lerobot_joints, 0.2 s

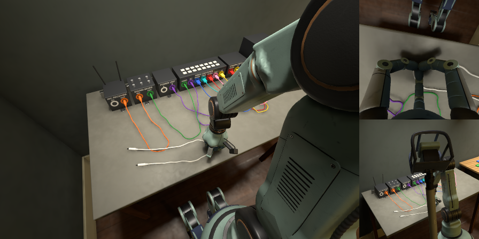R joints 13 2 139 4 34 -86, 246 -60 9, -10 2 -99, 35 94 -2, 2, tips 0 -11 132, 8 3 131, -7 4 132. Torso joints 166. Base. Camera 49 180 589, 56 -25 -79, -41 -91 0
{"j1.pos": 12.6, "j2.pos": 2.4, "j3.pos": 139.2, "j4.pos": 4.2, "j5.pos": 33.5, "j6.pos": -85.6, "grip.pos": 2, "thumb_x.pos": 0.0, "thumb_y.pos": -11.1, "thumb_z.pos": 131.6, "index_x.pos": 7.7, "index_y.pos": 2.7, "index_z.pos": 131.4, "middle_x.pos": -6.8, "middle_y.pos": 4.2, "middle_z.pos": 131.9, "t1.pos": 166.0, "forward.pos": 0.0, "left.pos": 0.0, "turn_left.pos": 0.0}

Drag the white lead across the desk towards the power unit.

{"j1.pos": 12.7, "j2.pos": 0.4, "j3.pos": 138.7, "j4.pos": 3.9, "j5.pos": 36.0, "j6.pos": -85.4, "grip.pos": 16, "thumb_x.pos": 0.0, "thumb_y.pos": -19.5, "thumb_z.pos": 133.3, "index_x.pos": 16.4, "index_y.pos": 9.9, "index_z.pos": 133.0, "middle_x.pos": -16.9, "middle_y.pos": 9.1, "middle_z.pos": 132.9, "t1.pos": 166.0, "forward.pos": 0.0, "left.pos": -0.1, "turn_left.pos": 0.0}
